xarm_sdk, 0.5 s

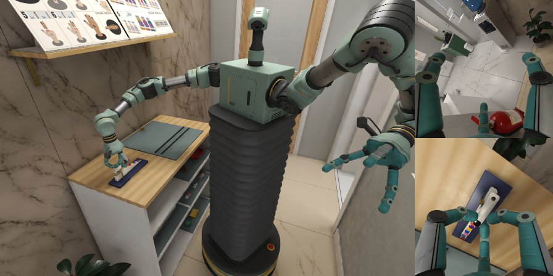R 582 -336 74, -4 10 -99, 48 -87 -11, 15, tips 0 -20 133, 11 8 131, -11 8 131. L 250 524 392, 90 -13 -41, -26 -92 -30, 142, tips 0 82 147, 71 -41 147, -71 -41 147. Base. Camera 761 601 732, -53 -68 -51, -78 63 -1
right.set_servo_cartesian([581.5, -336.1, 74.0, -173.7, -0.6, 29.1])
right.set_gripper_position(90)
right.move_thumb(0.0, -19.8, 132.6)
right.move_index(11.2, 7.8, 130.7)
right.move_middle(-10.7, 7.7, 131.1)
left.set_servo_cartesian([249.7, 523.8, 391.7, -144.1, -59.5, -47.9])
left.set_gripper_position(850)
left.move_thumb(0.0, 82.0, 146.6)
left.move_index(71.1, -41.0, 146.5)
left.move_middle(-71.1, -41.0, 146.5)
base.move(0.0, 0.0, 0.0)

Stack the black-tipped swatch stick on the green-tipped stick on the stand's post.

right.set_servo_cartesian([581.0, -336.0, 66.5, -173.5, -0.8, 29.3])
right.set_gripper_position(66)
right.move_thumb(0.0, -16.7, 130.5)
right.move_index(10.7, 6.5, 129.7)
right.move_middle(-9.9, 6.1, 129.8)
left.set_servo_cartesian([249.8, 523.6, 391.8, -144.1, -59.5, -47.9])
base.move(0.1, 0.1, 0.0)
